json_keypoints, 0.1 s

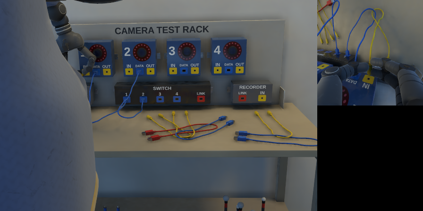R 968 -65 973, 10 -28 -96, 11 96 -26, 3, tips 0 -14 159, 15 9 161, -15 13 161. Camera -501 -284 1294, 95 -5 -30, -6 -100 -3
{"arm": {"points": [956.3, -31.5, 1087.6, 966.8, -75.6, 975.9, 969.4, -53.5, 969.8], "thumb": [0.0, -14.4, 159.1], "index": [15.2, 9.5, 160.6], "middle": [-15.2, 12.9, 161.5]}}

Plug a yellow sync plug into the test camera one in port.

{"arm": {"points": [963.9, -33.2, 1087.1, 974.6, -75.7, 975.0, 976.8, -56.6, 969.7], "thumb": [0.0, 4.6, 146.0], "index": [15.2, -5.3, 151.2], "middle": [-15.2, -6.0, 150.3]}}
